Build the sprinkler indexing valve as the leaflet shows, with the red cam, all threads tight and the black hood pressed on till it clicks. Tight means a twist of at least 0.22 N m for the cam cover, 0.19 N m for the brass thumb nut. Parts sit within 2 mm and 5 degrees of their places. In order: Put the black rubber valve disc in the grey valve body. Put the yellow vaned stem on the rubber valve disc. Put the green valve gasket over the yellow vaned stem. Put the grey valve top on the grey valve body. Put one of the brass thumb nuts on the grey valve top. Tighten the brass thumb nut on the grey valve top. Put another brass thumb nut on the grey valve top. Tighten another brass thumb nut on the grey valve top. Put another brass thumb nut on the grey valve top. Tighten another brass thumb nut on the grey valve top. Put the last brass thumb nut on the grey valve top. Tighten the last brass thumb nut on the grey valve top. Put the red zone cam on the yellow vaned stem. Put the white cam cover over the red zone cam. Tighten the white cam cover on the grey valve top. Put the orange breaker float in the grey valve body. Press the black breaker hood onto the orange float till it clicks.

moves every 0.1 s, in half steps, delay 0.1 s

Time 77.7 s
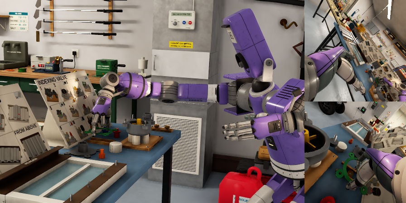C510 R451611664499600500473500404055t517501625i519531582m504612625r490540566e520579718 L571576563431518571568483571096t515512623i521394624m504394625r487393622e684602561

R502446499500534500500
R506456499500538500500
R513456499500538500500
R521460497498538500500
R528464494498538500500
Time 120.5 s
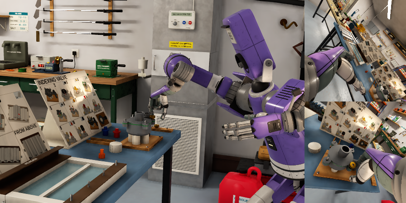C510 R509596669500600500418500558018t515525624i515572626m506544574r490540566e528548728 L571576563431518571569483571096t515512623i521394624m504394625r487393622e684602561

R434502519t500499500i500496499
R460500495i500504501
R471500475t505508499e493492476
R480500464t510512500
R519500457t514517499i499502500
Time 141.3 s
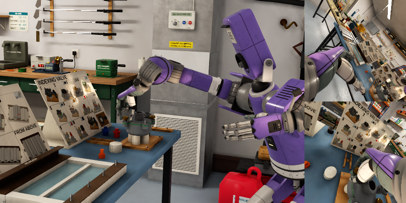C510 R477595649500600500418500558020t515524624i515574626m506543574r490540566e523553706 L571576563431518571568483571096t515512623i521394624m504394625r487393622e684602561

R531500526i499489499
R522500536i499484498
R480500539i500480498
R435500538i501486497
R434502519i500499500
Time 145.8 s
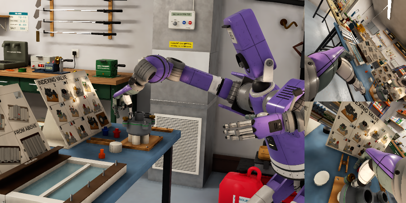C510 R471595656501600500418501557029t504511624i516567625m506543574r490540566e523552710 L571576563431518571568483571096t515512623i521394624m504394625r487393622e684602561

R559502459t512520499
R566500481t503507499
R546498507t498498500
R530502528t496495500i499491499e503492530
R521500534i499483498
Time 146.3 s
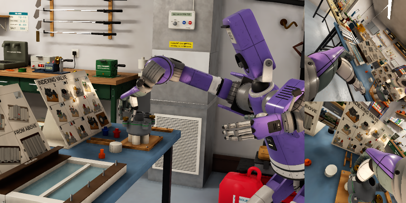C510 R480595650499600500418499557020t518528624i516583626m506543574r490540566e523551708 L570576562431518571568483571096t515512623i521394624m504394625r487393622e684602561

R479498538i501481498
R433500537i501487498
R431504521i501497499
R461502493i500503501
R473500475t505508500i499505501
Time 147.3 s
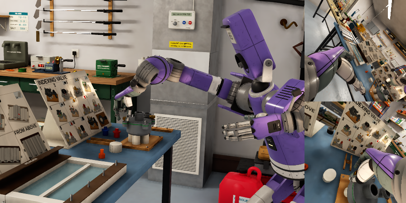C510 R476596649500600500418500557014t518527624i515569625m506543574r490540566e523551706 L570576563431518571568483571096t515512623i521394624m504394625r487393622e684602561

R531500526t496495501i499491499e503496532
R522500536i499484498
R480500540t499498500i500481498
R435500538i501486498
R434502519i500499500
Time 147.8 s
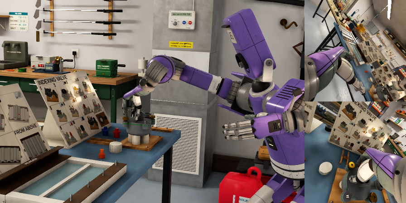C510 R480595655499600500418500557017t515524625i515569625m506543574r490540566e523551713 L571576563431518571569483571096t515512623i521394624m504394625r487393622e684602561

R459502492i500504501
R471500475t505508500
R477500468t510512500
R505500470t515517500
R535502484t512521498e502492499
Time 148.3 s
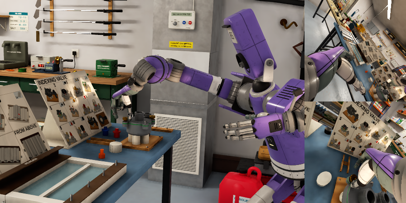C510 R470595654501600500418501557031t508511625i515569625m506543574r490540566e523553708 L571576563431518571568483571096t515512623i521394624m504394625r487393622e684602561

R539500501e503490513
R520498511t498499500
R506500510t496494501
Rt495494501
hold
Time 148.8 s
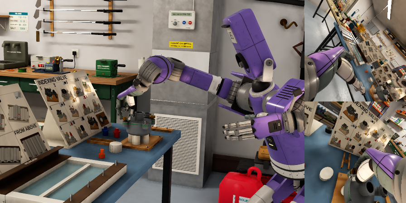C510 R476595653500600500418500557015t518527624i515569626m506543574r490540566e523551710 L571576563431518571568483571096t515512623i521394624m504394625r487393622e684602561

hold
R494500490
R490500481
R506500475
R529500474
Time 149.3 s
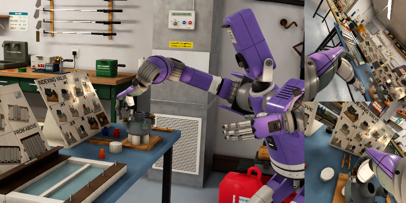C510 R475595652500600500418500557017t515524624i515569626m506543574r490540566e523552708 L571576563431518571568483571096t515512623i521394624m504394625r487393622e684602561

R535500492
R533502510
R529502525i499489499
R521500534i499483498
R479498536i501481498e503498530
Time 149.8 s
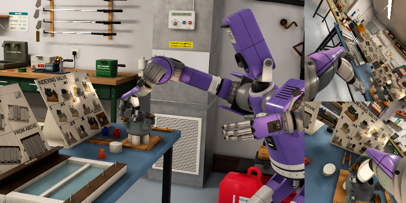C510 R481596652499600500418499558024t515524624i515582626m506543574r490540566e523551710 L570576563431518571568483571096t515512623i521394624m504394625r487393622e684602561

R435500538i501486497
R434502519i500497499
R458502494i500504501
R473500475t505509500i499506502
R482502465t511513500i500504501
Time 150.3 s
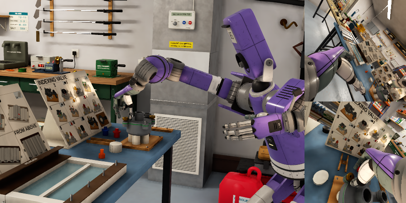C510 R472595657501600500418501557026t506514624i515565624m506543574r490540566e523552712 L571576563431518571568483571096t515512623i521394624m504394625r487393622e684602561

R519502457t515518499i500502500
R559502461t512520498e504490484
R566500481t503506499
R543498508t498497500
R531500526t496495501i499491499
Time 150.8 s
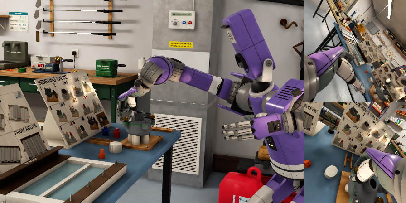C510 R478596649499600500418499557016t519529623i516578626m506543574r490540566e523551706 L571576562431518571568483571096t515512623i521394624m504394625r487393622e684602561

R522500536i499485499
R480498539i499482498
R435500538t499499500i500486498
R432502519i500497499
R458502494i500503501
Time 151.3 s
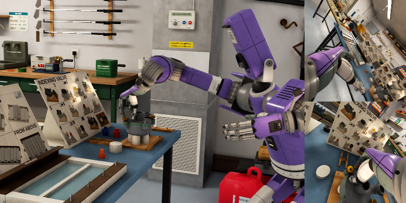C510 R476595657500600500418500557016t515524624i515566625m506543574r490540566e523552714 L571576563431518571568483571096t515512623i521394624m504394625r487393622e684602561

R473500475t506508500i500505501e498496465
R480500464t511512500
R519500455t515517500
R559504459t512520498
R566502481t503506499
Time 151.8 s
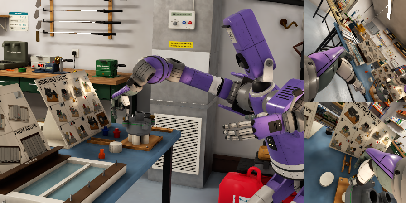C510 R472596652500600500418500557020t515521625i515569625m506543574r490540566e523552706 L571576562431518571568483571096t515512623i521394624m504394625r487393622e684602561

R541498508t498498500
R530500528t496495501i499492499
R522500536i499485499e504494536
R480498539i499482498e503496530
R436500536i500486498
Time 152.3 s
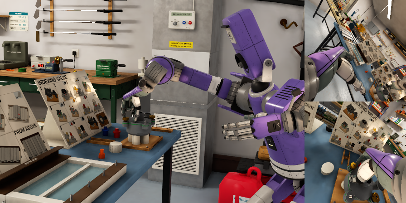C510 R482596654500600500418500557020t516525624i515576626m506543574r490540566e523552712 L570576563431518571569483571096t515512623i521394624m504394625r487393622e684602561

R433502521i500498499
R458502494i500503501
R473500475t505508500i500505501
R480500464t510513500
R519500457t514517499
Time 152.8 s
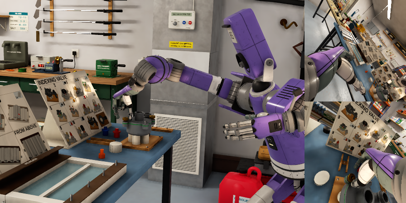C510 R471596656501600500418501557030t504511624i515568625m506543574r490540566e523553710 L571576563431518571568483571096t515512623i521394624m504394625r487393622e684602561

R559502459t512520498
R566500481t503507499e504488501
R544498506t498498501
R531500526t496495501i499491499
R522500536i499484498
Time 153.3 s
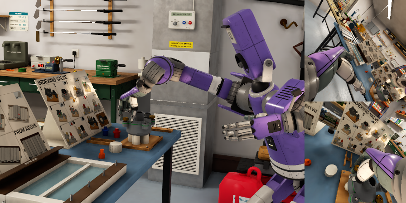C510 R479596650499600500418499557020t518528624i517582627m506543574r490540566e523551708 L570576562431518571568483571096t515512623i521394624m504394625r487393622e684602561

R480500539i500481498
R435500538i500486498
R432502519i500496499
R458500494i500503501
R473500477t505509499i500506501
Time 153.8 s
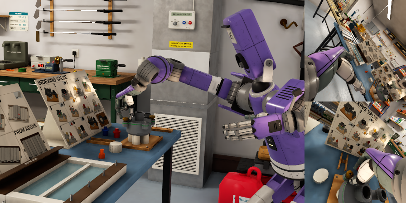C510 R473596658501600500418501557023t511516625i515564624m506543574r490540566e523553713 L571576563431518571568483571096t515512623i521394624m504394625r487393622e684602561

R479502466t509513499
R519502455t515517499e502490467
R558500456t516521499
R564498480t505509499
R544500506t498498501
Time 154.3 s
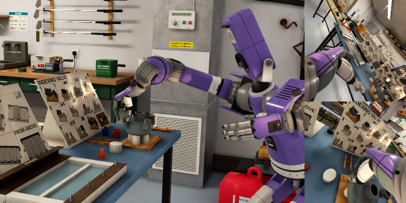C510 R476596649500600500418500557015t518527624i515570625m506543574r490540566e523552706 L570576562431518571568483571096t515512623i521394624m504394625r487393622e684602561

R530502528t496495501i499492499
R523500541t497495501i498486499e507486539
R483500545i498481498e509482531
R437498538i500485498
R432502519i499496499
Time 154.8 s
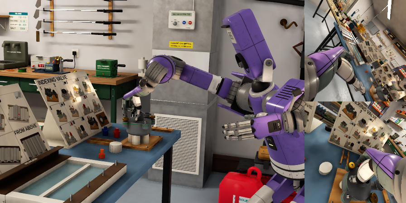C510 R480596656499600500418500557017t516524624i516570626m506543574r490540566e524549713 L571576563431518571569483571096t515512623i521394624m504394625r487393622e684602561

R458502494i499503501
R473500475t505509499i500505501
R479502466t509513499
R506502468t516516500
R532502479t518521499
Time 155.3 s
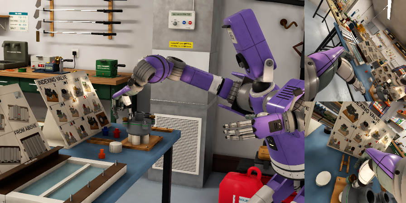C510 R471596654501600500418501557030t503511624i515569626m506543574r490540566e523551708 L571576563431518571568483571096t515512623i521394624m504394625r487393622e684602561

R535500500t509515498
R521498513t499500500
Rt495494501
Rt493493501
hold
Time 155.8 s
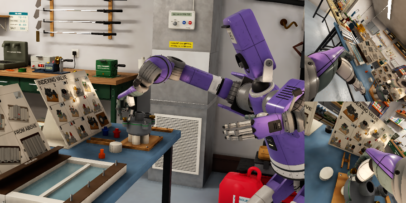C510 R476596654500600500418500557014t518527624i515569626m506543574r490540566e523550710 L571576563431518571568483571096t515512623i521394624m504394625r487393622e684602561

hold
R500500500500468500500e505492530
R500500500500434500500t501500500
R500498502500422500500
R500500502500420500500
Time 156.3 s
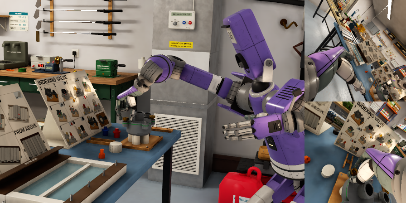C510 R476596653500600500407500538018t515523624i515569626m506543574r490540566e524550716 L571576562431518571569483571096t515512623i521394624m504394625r487393622e684602561

R500502500498418500500
R500502502498422500500e512520562
R500500502500450500500
hold
hold
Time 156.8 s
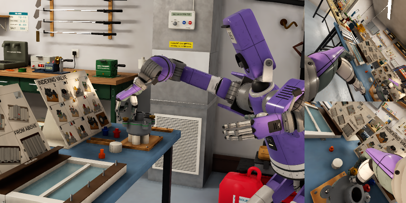C510 R476596654500600501403500475018t515523624i515569626m506543574r490540566e526554731 L571576563431518571568483571096t515512623i521394624m504394625r487393622e684602561

R500500500498500500500
hold
hold
Rt500503500i500497500
Rt500505500i500495500
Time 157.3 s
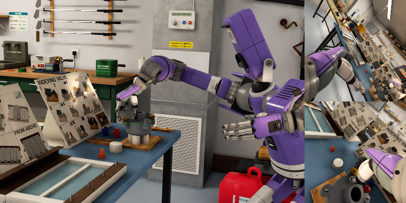C510 R476596654500600500404500473018t515524624i515569626m506543574r490540566e526555731 L571576563431518571568483571096t515512623i521394624m504394625r487393622e684602561

Ri500495500
Rt500504500i500494500
Rt500504500i500499500
Rt500501500i500497499
Rt501516495i503482494m500500498r500501499
Rt503531487i506468485m500500497r500500497
Rt505540480i508460478m500500497
Rm500500497r500500497
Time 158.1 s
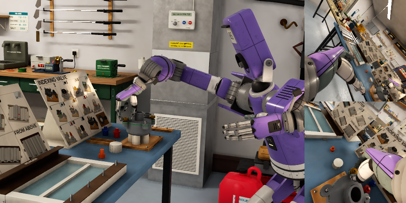C510 R476596654500600500404500473008t516530624i516563625m506544572r490540564e526555731 L571576563431518571568483571096t515512623i521394624m504394625r487393622e684602561

Rt504539480i508460478m500500497r500500497
Rm500500497
Rm500500497r500500497
R498498500500502500500
R498500500500512500500m500500497r500501497
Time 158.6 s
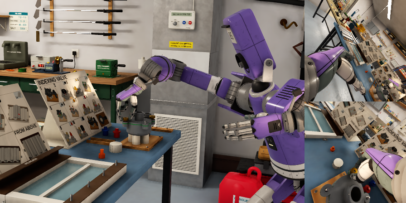C510 R476596654500600500404500473007t516531624i516563625m506544568r490540560e526555731 L571576563431518571568483571096t515512623i521394624m504394625r487393622e684602561

R500500500500522500500
R500500498500528500500m500500497
R498500500500528500500r500501499
R498498500500528500500
R500498502502528500500t509539480m500501499r499501499
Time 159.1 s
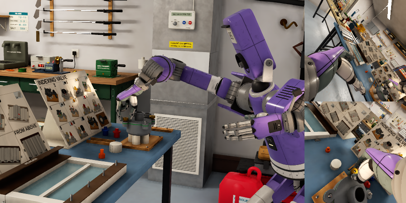C510 R476596653500600500400500491007t512531624i516563625m506544564r490541557e526553728 L571576563431518571568483571096t515512623i521394624m504394625r487393622e684602561

R500500502502530500500
R500500502500530500500e498484473
R500498502500528500500
R500498502500528500500
R500500502500530498500t513538480i507460477r500501500
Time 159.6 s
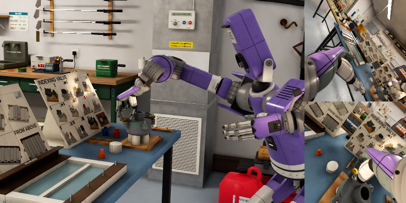C510 R476596653500600500401500517007t510532623i517563625m506545563r489542556e525551722 L571576563431518571568483571096t515512623i521394624m504394625r487393622e684602561

R500500502500528498500
R500498502500518500500
Rt514539479i507461478
hold
Rt515540480
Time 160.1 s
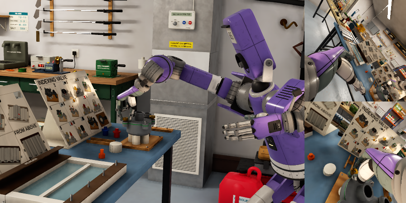C510 R476596653500600499406500534008t510531623i517562625m506545563r489543556e524550717 L571576563431518571568483571096t515512623i521394624m504394625r487393622e684602561

R500498502502502499500
R500498502500514498500
R500500500500526500500
R500500500500534500500
R500498500500532500500t514540479i508462479
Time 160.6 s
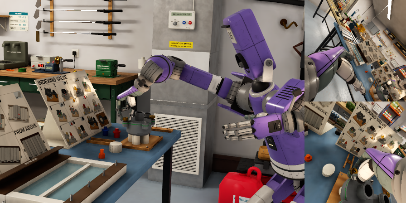C510 R476596653500600500410500543008t512531624i516562625m506545563r489543556e524550714 L571576563431518571568483571096t515512623i521394624m504394625r487393622e684602561

R500498500500522500500
hold
hold
hold
hold
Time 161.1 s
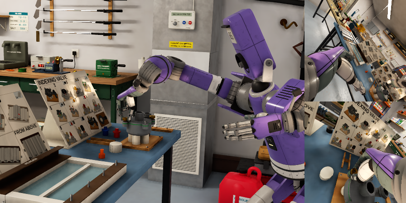C510 R476596653500600500417500556008t513530624i515562625m506545563r489543556e524550710 L571576563431518571568483571096t515512623i521394624m504394625r487393622e684602561

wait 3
Rt508522492i503479492
Rt499500500i500499500
Rt500499500i500501500
R502498500t501499500i500502500
Rt501499500i500502500
Rt501498500i500502500
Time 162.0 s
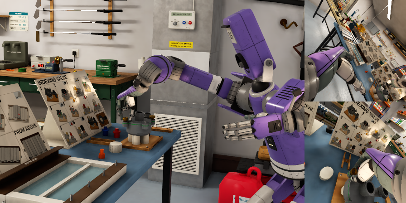C510 R476596653500600500417500556012t512528624i515565625m506545563r489543556e524550710 L571576563431518571568483571096t515512623i521394624m504394625r487393622e684602561

Rt502494500i500506500m500498503r500498504
Rt502496500m500497505r500499505
Ri500503500m500498507r500499505
Rt501500500i500499500m500500506r501499505
Rm500501505r501499504
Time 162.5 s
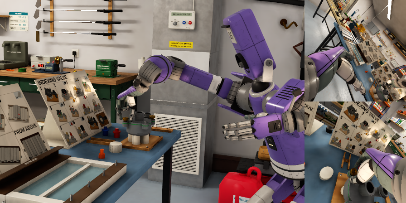C510 R476596653500600500417500556018t514523624i515571625m506542569r489542561e524550710 L571576563431518571568483571096t515512623i521394624m504394625r487393622e684602561

Ri500499500m500500502r500499504
Rm500500502
Rm500501502
hold
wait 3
R500502500
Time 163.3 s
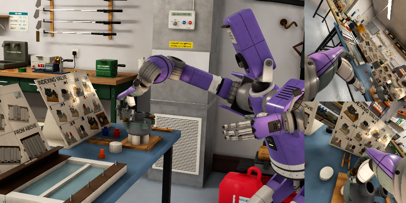C510 R476596653500600500417500556018t515523624i515570625m506543574r490540566e524550710 L571576563431518571568483571096t515512623i521394624m504394625r487393622e684602561

hold
hold
hold
R500474500t501498500i500502500
R501448504500498500500e510472500
R506432520500490500500t500498500
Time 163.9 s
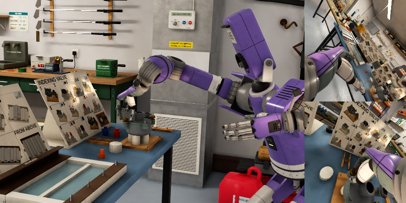C510 R476594654500600500417500556019t515523624i515570625m506543574r490540566e524550710 L571576563431518571568483571096t515512623i521394624m504394625r487393622e684602561

R511438542500480500500
R518466572500474500500
R523502592500472500500
R526522599500472500500
R528530599500472498500e539534620
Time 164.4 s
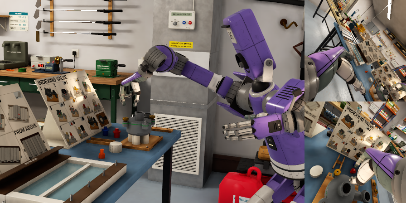C510 R479584667500600500409500541021t515521624i515572625m506543574r490540566e528546727 L571576563431518571569483571096t515512623i521394624m504394625r487393622e684602561

R528532597500472498500e545546614
R528532599500472498500e551560611
R526532599500472500500e558568600
R525532601500472498500e569572597
R526530599500472498500
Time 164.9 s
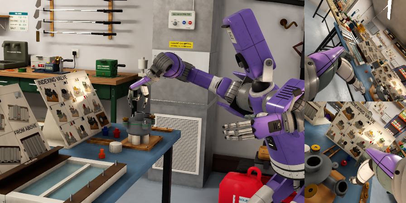C510 R486592693499600500401499516021t515521624i515572625m506543574r490540566e541560757 L571576563431518571569483571096t515512623i521394624m504394625r487393622e684602561

R526530599500472498500
R526534597500472500500
R525540592500472500500
R523550577500474500500
R517560560500476498500
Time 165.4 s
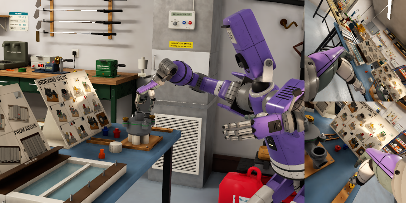C510 R493601718500600500400500490022t515521624i515572625m506543574r490540566e563576776 L571576563431518571569483571096t515512623i521394624m504394625r487393622e684602561

R509558533500482498500
R503550513500486500500
R501530502e514510503
Re504506501
hold
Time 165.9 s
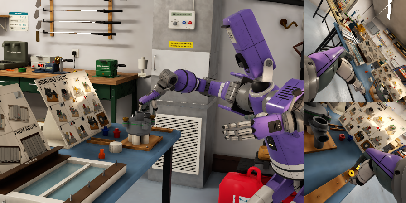C510 R496613727500600500403500475022t515521624i515572625m506543574r490540566e575581781 L571576563431518571568483571096t515512623i521394624m504394625r487393622e684602561

R498500500
R498502500
R498514500500498500500
R498526500
R498528501
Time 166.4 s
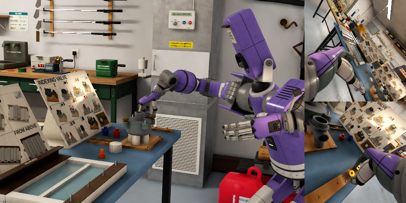C510 R495615727500600500403500475022t515521624i515572625m506543574r490540566e575581781 L571576563431518571568483571096t515512623i521394624m504394625r487393622e684602561

R500522500
R500512500
hold
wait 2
Rt500505500i500494500
Rt500511500i500489500
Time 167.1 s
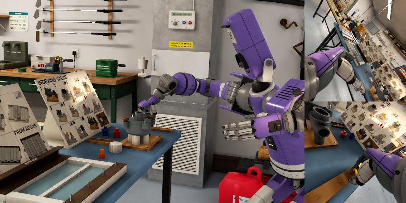C510 R495619727500600500403500475022t515521624i515572625m506543574r490540566e576581781 L571576563431518571568483571096t515512623i521394624m504394625r487393622e684602561

Rt500512500
hold
Rt500500499i500496498
R500502500t501504498i501492497m500500497r500500498
Rt501506498i502491497r500500497
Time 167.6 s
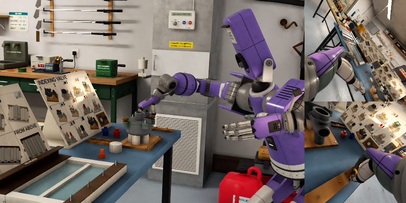C510 R495619727500600500403500475011t515528625i515564626m506543574r490540566e576581781 L571576563431518571568483571096t515512623i521394624m504394625r487393622e684602561

Rt501508498i501492498m500500497
Rm500500497r500500497
Rm500500497r500500497
Rm500500497
R500486500m500500497r500501497
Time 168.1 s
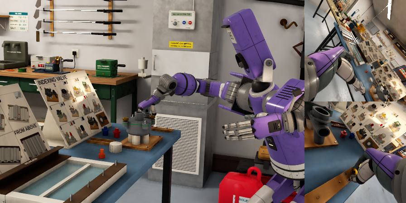C510 R495619727500600500403500475011t515528624i515563625m507544569r490540561e576581781 L571576563431518571568483571096t515512623i521394624m504394625r487393622e684602561

R500462500
R500432498500496500500m500500497r500501497e483498494
R499410498500492500500e473494492
R498404483500488500500m500500497r500501498e462480489
R501412455500482498500e448468485
